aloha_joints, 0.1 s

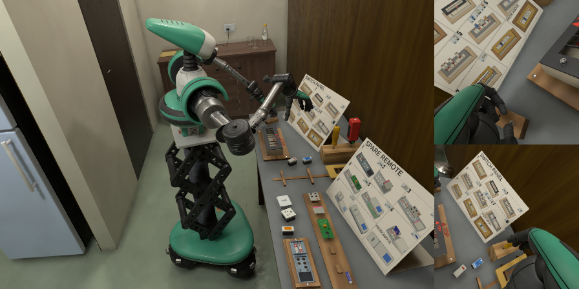R joints 61 86 -44 130 -95 67 -159, 412 -252 323, 1 0 -100, 91 41 1, 96, tips 15 -12 123, 21 106 124, 4 106 125, -13 107 122, -28 104 102. L joints 90 59 -122 102 58 -23 32, 484 219 40, -1 1 -100, -85 53 1, 8, tips 18 -31 106, 18 -63 108, 7 -43 74, -10 -41 65, -21 -39 59. Torso joints 324. Base. Camera -162 -1321 993, 16 81 -56, 96 -26 -10
[1.565, 1.032, -2.125, 1.774, 1.006, -0.401, 0.563, 0.08, 0.018, -0.031, 0.106, 0.018, -0.063, 0.108, 0.007, -0.043, 0.074, -0.010, -0.041, 0.065, -0.021, -0.039, 0.059, 1.072, 1.495, -0.768, 2.268, -1.665, 1.177, -2.772, 1.00, 0.015, -0.012, 0.123, 0.021, 0.106, 0.124, 0.004, 0.106, 0.125, -0.013, 0.107, 0.122, -0.028, 0.104, 0.102, 0.324, 0.000, 0.000, 0.000]

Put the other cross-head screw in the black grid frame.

[1.548, 1.008, -2.140, 1.726, 1.067, -0.352, 0.521, 0.08, 0.018, -0.030, 0.106, 0.018, -0.063, 0.108, 0.007, -0.044, 0.074, -0.010, -0.041, 0.065, -0.021, -0.039, 0.059, 1.072, 1.495, -0.768, 2.268, -1.665, 1.177, -2.772, 1.00, 0.015, -0.012, 0.123, 0.021, 0.106, 0.124, 0.004, 0.106, 0.125, -0.013, 0.107, 0.122, -0.028, 0.104, 0.102, 0.324, 0.000, 0.000, 0.000]
